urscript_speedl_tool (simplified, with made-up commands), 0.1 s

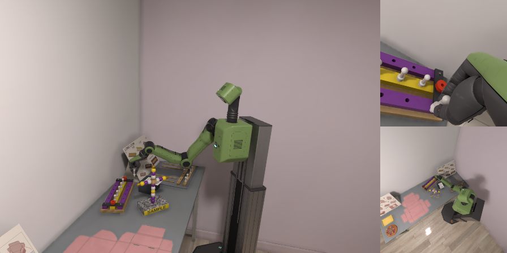R -346 759 1482, 0 100 0, -96 0 29, 0, tips 16 38 124, 16 57 125, 6 45 63, -10 43 56. Base. Camera 895, 2 26 96, 100 -6 0

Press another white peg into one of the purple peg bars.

speedl(in_tool([0.000, 0.000, 0.000, 0.00, 0.00, 0.00]), a=5)
rq_move(255)
set_thumb([0.000, 0.000, 0.000])
set_index([0.000, 0.000, 0.000])
set_middle([0.000, 0.000, 0.000])
set_ring([0.000, 0.000, 0.000])
set_base([0.015, 0.000, 0.38])
